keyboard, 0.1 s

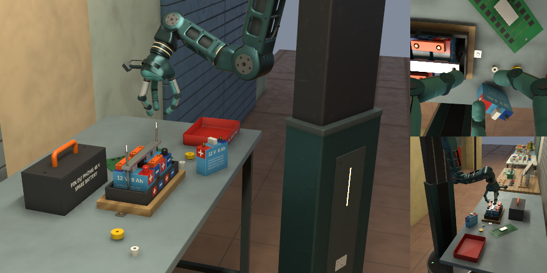R -134 473 1507, 0 100 0, 69 0 72, 44, tips 0 -30 152, 26 15 152, -26 15 152. Base. Camera 1450, 0 35 94, 100 0 0

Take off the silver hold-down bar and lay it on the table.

> a11 s19 e1
